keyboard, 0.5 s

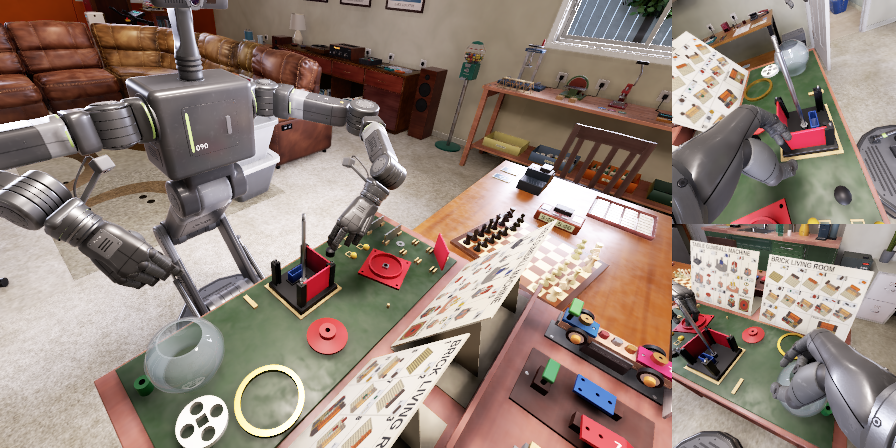R -286 440 433, 35 84 42, 78 -1 -63, 14, tips 15 26 124, 15 68 126, 6 43 74, -10 41 66, -21 39 59. L 41 537 655, -28 95 12, 47 3 88, 29, tips 15 -25 124, 23 -69 125, 7 -70 126, -10 -40 65, -22 -39 59. Base. Camera 680, 4 59 80, 100 -7 0

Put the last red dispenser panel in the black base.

L> d54 r6 w20 i1 q21 middle -1 0 0
